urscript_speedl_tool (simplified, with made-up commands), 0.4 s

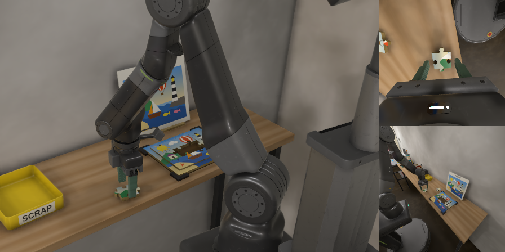R -128 791 1059, 0 100 1, 46 1 -89, 64. Base. Camera 822, 2 49 87, 100 -5 0

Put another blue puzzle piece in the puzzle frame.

speedl(in_tool([0.000, -0.002, 0.020, 0.00, 0.00, 0.00]), a=5)
rq_move(106)
set_base([0.000, 0.000, 0.000])
